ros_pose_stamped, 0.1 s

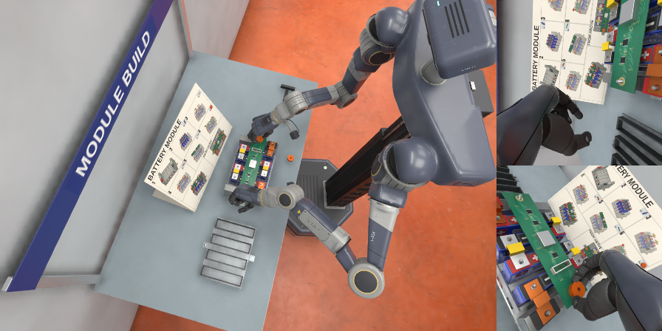R 416 -32 132, -1 1 -100, 96 27 -1, 17, tips 9 33 123, 24 63 124, 6 66 125, -10 43 56, -22 42 51. L 501 258 182, 43 42 -80, -70 71 0, 13, tips 16 -27 125, 15 -66 125, 6 -43 74, -10 -40 66, -21 -39 60. Base. Camera 510 480 1244, -4 -33 -94, -100 -3 5
right_pose: {position: {x: 0.4159, y: -0.0320, z: 0.1320}, orientation: {x: -0.604, y: -0.797, z: 0.000, w: 0.006}}
right_gripper: {position: 0.0168}
right_thumb: {thumb_x: 0.0090, thumb_y: 0.0327, thumb_z: 0.1231}
right_index: {index_x: 0.0241, index_y: 0.0629, index_z: 0.1244}
right_middle: {middle_x: 0.0061, middle_y: 0.0660, middle_z: 0.1246}
right_ring: {ring_x: -0.0097, ring_y: 0.0428, ring_z: 0.0560}
right_little: {little_x: -0.0218, little_y: 0.0416, little_z: 0.0510}
left_pose: {position: {x: 0.5011, y: 0.2584, z: 0.1822}, orientation: {x: -0.361, y: 0.877, z: 0.119, w: 0.293}}
left_gripper: {position: 0.0128}
left_thumb: {thumb_x: 0.0155, thumb_y: -0.0270, thumb_z: 0.1246}
left_index: {index_x: 0.0148, index_y: -0.0662, index_z: 0.1251}
left_middle: {middle_x: 0.0061, middle_y: -0.0433, middle_z: 0.0743}
left_ring: {ring_x: -0.0097, ring_y: -0.0400, ring_z: 0.0659}
left_little: {little_x: -0.0213, little_y: -0.0389, little_z: 0.0595}
base: {forward: 0.0000, left: 0.0000, turn_left: 0.000}

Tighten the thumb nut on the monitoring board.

right_pose: {position: {x: 0.4198, y: -0.0355, z: 0.1325}, orientation: {x: -0.680, y: -0.733, z: 0.000, w: 0.000}}
right_gripper: {position: 0.0018}
right_thumb: {thumb_x: 0.0241, thumb_y: 0.0696, thumb_z: 0.1042}
right_index: {index_x: 0.0206, index_y: 0.0469, index_z: 0.1180}
right_middle: {middle_x: 0.0058, middle_y: 0.0479, middle_z: 0.1166}
right_ring: {ring_x: -0.0098, ring_y: 0.0430, ring_z: 0.0558}
right_little: {little_x: -0.0211, little_y: 0.0408, little_z: 0.0518}
left_pose: {position: {x: 0.5013, y: 0.2576, z: 0.1823}, orientation: {x: -0.361, y: 0.877, z: 0.120, w: 0.293}}
left_gripper: {position: 0.0132}
left_thumb: {thumb_x: 0.0154, thumb_y: -0.0270, thumb_z: 0.1247}
left_index: {index_x: 0.0146, index_y: -0.0663, index_z: 0.1250}
left_middle: {middle_x: 0.0057, middle_y: -0.0434, middle_z: 0.0738}
left_ring: {ring_x: -0.0098, ring_y: -0.0399, ring_z: 0.0659}
left_little: {little_x: -0.0211, little_y: -0.0389, little_z: 0.0595}
